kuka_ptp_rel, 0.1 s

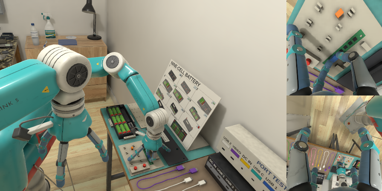R joints 151 75 -105 106 138 -99 -33, 345 -238 329, 0 0 -100, 0 100 0, 126, tips 0 -73 123, 72 0 123, 0 72 123, -72 0 123. L joints 117 23 -119 66 -47 64 163, 548 55 18, -1 1 -100, -41 91 1, 14, tips 0 14 123, 92 0 112, 0 -14 123, -95 0 109. Torso joints 305. Base. Camera 484 -544 699, 1 85 -53, 99 6 11

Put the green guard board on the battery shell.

L: GRIP(0.0)
L: SET_index({index_x -2.2, index_y 0.0, index_z 2.2})
L: SET_ring({ring_x 2.4, ring_y 0.0, ring_z 2.4})
